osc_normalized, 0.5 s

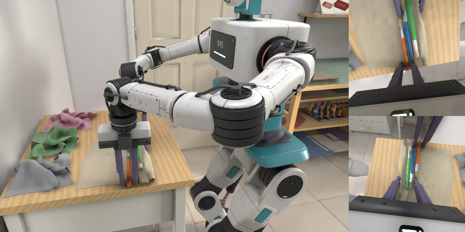R 434 40 820, -1 47 -88, 100 -4 -3, 47. L 472 200 815, 0 0 -100, -100 4 0, 25. Base. Camera 470 790 1270, -19 -89 -41, -98 21 0

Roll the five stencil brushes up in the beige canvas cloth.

[0.000, 0.000, 0.000, 0.000, 0.000, 0.000, 0.27, -0.001, 0.000, 0.014, 0.000, 0.000, 0.000, 0.86, 0.000, 0.000, 0.000]
